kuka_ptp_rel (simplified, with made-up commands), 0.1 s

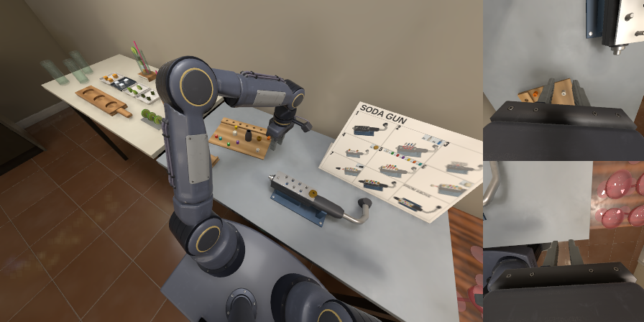R joints -11 -15 -33 108 -27 78 -17, 267 -420 182, 0 0 -100, -1 -100 0, 20. L joints -8 29 7 90 -24 69 -78, 485 155 118, -1 -1 -100, -98 22 0, 35. Torso joints 496. Base. Head 33 54. Camera 33 38 620, 49 31 -81, 54 -84 0

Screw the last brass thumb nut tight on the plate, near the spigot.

L: PTP_REL {A1 0.22, A2 1.04, A3 -1.85, A4 -1.79, A5 0.60, A6 0.32, A7 5.31}
